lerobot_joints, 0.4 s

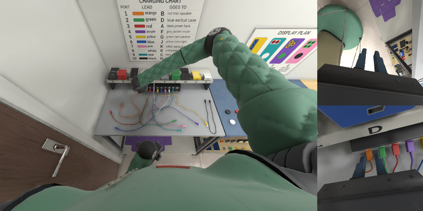R joints 88 16 -124 93 53 -60 106, 807 22 836, 44 -7 -89, -17 -99 0, 25. L joints -22 10 -41 138 1 -104 80, 277 -30 812, 4 -23 -97, 63 -75 21, 21. Torso joints 801. Base. Head -9 54. Camera 132 -12 1550, 57 -9 -82, -16 -99 0
{"right_j1.pos": 87.6, "right_j2.pos": 15.9, "right_j3.pos": -123.5, "right_j4.pos": 93.2, "right_j5.pos": 53.3, "right_j6.pos": -59.5, "right_j7.pos": 106.3, "right_grip.pos": 23, "left_j1.pos": -22.1, "left_j2.pos": 9.8, "left_j3.pos": -40.8, "left_j4.pos": 137.7, "left_j5.pos": 1.0, "left_j6.pos": -103.8, "left_j7.pos": 80.3, "left_grip.pos": 19, "t1.pos": 801.4, "forward.pos": 0.0, "left.pos": 0.0, "turn_left.pos": 0.0, "pan.pos": -9.4, "tilt.pos": 54.3}

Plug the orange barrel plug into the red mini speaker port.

{"right_j1.pos": 88.8, "right_j2.pos": 16.4, "right_j3.pos": -123.4, "right_j4.pos": 95.6, "right_j5.pos": 53.6, "right_j6.pos": -60.7, "right_j7.pos": 107.3, "right_grip.pos": 27, "left_j1.pos": -22.0, "left_j2.pos": 9.7, "left_j3.pos": -40.8, "left_j4.pos": 137.8, "left_j5.pos": 1.0, "left_j6.pos": -104.1, "left_j7.pos": 80.3, "left_grip.pos": 19, "t1.pos": 799.5, "forward.pos": 0.1, "left.pos": 0.0, "turn_left.pos": 0.0, "pan.pos": -9.3, "tilt.pos": 54.3}
